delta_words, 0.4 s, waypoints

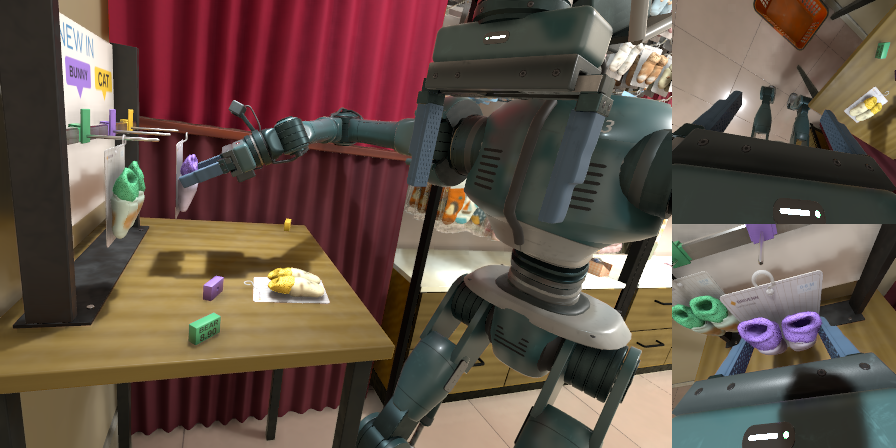R -262 125 661, -84 47 -26, -30 -1 95, 86. L 122 30 285, 0 100 0, -62 0 79, 110. Base. Camera 304, 4 26 96, 99 -14 0

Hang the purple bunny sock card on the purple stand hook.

R left 16 up 1 near 8 tipaway 0 close 16 B500500500
